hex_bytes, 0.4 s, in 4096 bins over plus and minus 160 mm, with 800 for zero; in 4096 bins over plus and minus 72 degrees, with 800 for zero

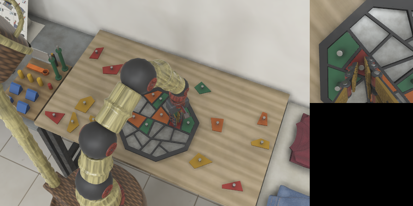R 90 1519 851, 0 100 0, -88 0 -47, 15. Base. Camera 1550, -1 85 53, 100 1 0

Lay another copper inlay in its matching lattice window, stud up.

800800800800800800CF9800800800
